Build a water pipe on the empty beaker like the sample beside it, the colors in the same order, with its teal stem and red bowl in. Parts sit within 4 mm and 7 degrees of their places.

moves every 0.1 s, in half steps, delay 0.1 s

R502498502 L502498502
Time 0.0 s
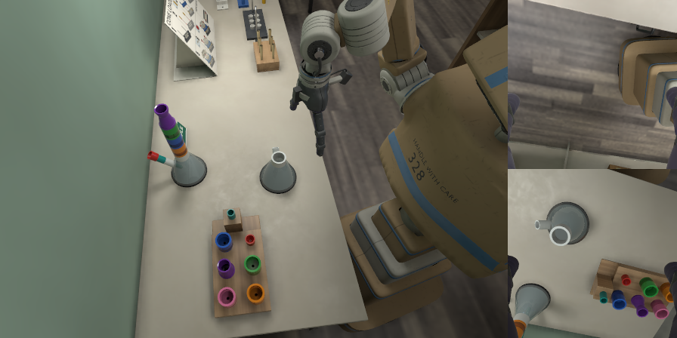C558 R528639368500600500534500406126t500426646i500574647e566574412 L588638209500600500466500594126t500575646i500426647e617575259

R502494502 L502494502
R502486502e490494498 L502484504e496492496
R504474502e482484500 L504472504e492482496
R502464504e482474500 L502462502e490470494
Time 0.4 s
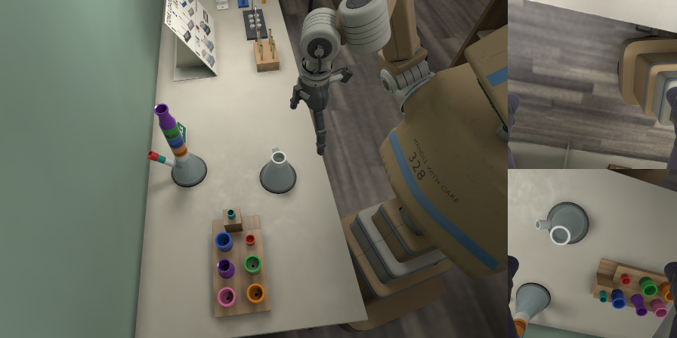C558 R528637368500600500533500406126t500426646i500574647e565574411 L588636209500600500466500594126t500575646i500426647e617575259

R502456504e490464494 L502454502e496464490
R502446502e502456488 L502446502e504460486
R502444502e506454486 L502444502e510458486
R502446502e506454488 L502446502e508458488
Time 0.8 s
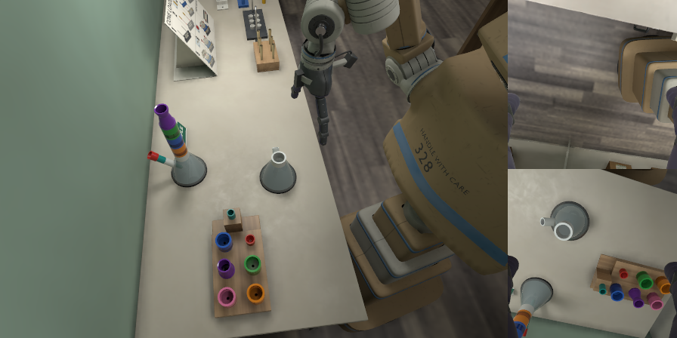C558 R528627368500600500533500406126t500426646i500574647e564566411 L588626209500600500466500594126t500575646i500426647e617567257

R502452502e502456492 L502452502e502458492
R502456502e498458496 L502456502e500460496
R502454502e498458496 L502454502e500458496
R502456504e498458496 L502454504e500460496
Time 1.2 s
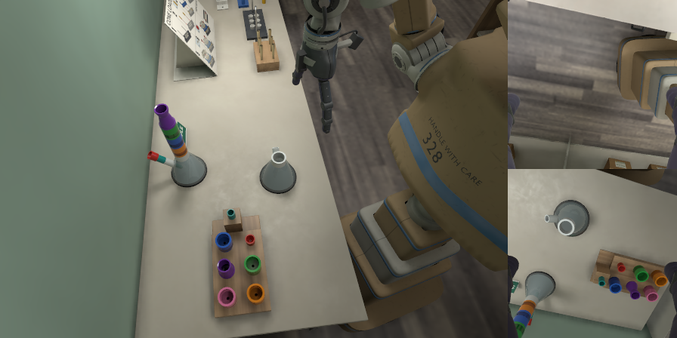C558 R528617368500600500534500406126t500426646i500574647e565556410 L588616209500600500466500594126t500575646i500426647e618557256

R502456502e500458496 L502454504e500460496
R502456502e498458496 L502456504e500460498
R502454502e500458494 L502454502e502460496
R502456502e498458496 L502454502e500458496
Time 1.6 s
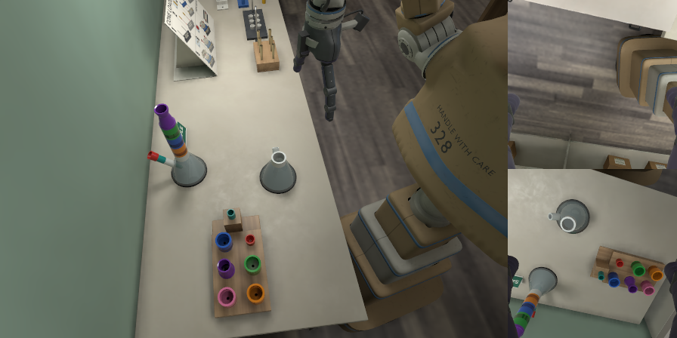C558 R528608368500600500534500406126t500426646i500574647e565547409 L588607209500600500466500594126t500575646i500426647e619548256

R502456504e500458496 L502454502e500460496
R502456504e498458496 L502454504e498460496
R502454502e498458496 L502454504e498460498
R502456502e496458498 L502456504e496458500
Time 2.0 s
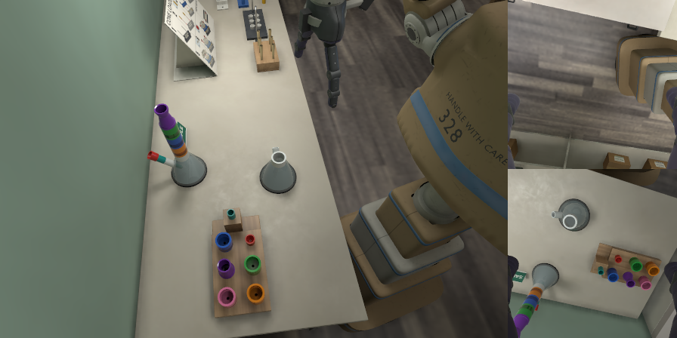C558 R528598368500600500534500406126t500426646i500574647e566537409 L588597209500600500466500594126t500575646i500426647e619539255

R502464504e492462504 L502462504e490460504
R502474504e490470506 L502472504e486470506
R502486504e494484500 Le490484502
L502494502
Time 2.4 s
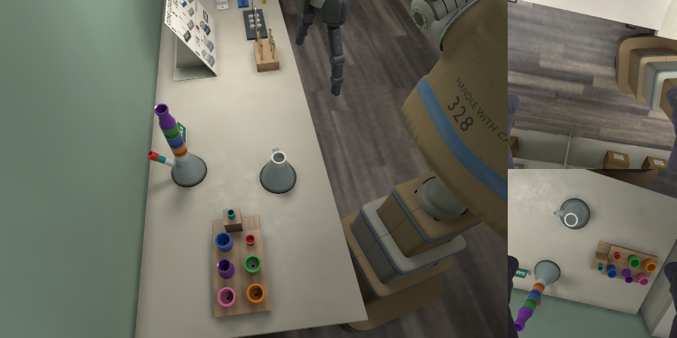C558 R528592368500600500534500406126t500426646i500574647e564529410 L588591209500600500466500594126t500575646i500426647e617530256

hold
hold
R502496502
hold
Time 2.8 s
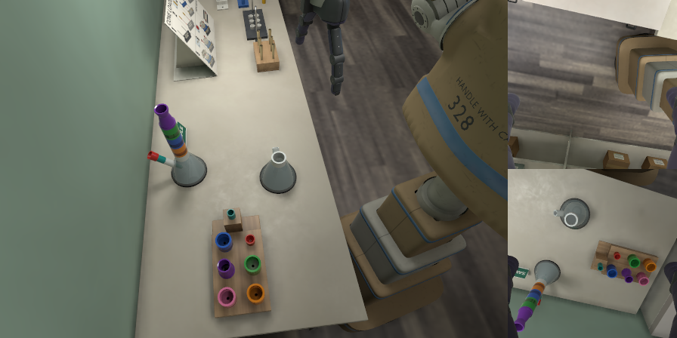C558 R528592368500600500534500406126t500426646i500574647e564528410 L588591209500600500466500594126t500575646i500426647e617530256

B500505500
B500517500
B500531500
B500543499
